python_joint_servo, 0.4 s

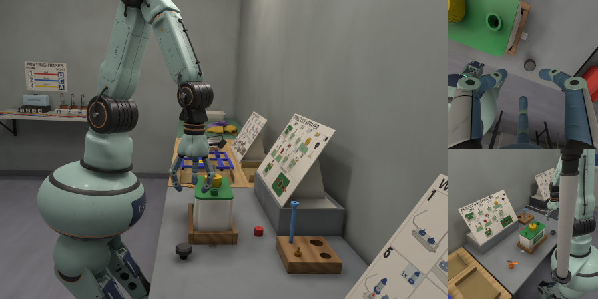R joints 29 4 139 8 31 54, 253 -145 958, 0 1 -100, 1 -100 -1, 62, tips 0 -39 147, 34 19 147, -34 19 147. Torso joints 279. Base. Camera 364 -1064 1278, -3 97 -22, 100 4 5
arm.servo_j([0.509, 0.061, 2.423, 0.144, 0.547, 0.936])
arm.gripper.move(0.062)
arm.move_thumb(0.000, -0.039, 0.147)
arm.move_index(0.034, 0.019, 0.147)
arm.move_middle(-0.034, 0.019, 0.147)
torso.move(0.279)
base.move(0.000, 0.000, 0.000)

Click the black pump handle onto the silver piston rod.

arm.servo_j([0.603, 0.339, 2.429, 0.290, 0.273, 0.572])
arm.move_index(0.034, 0.020, 0.147)
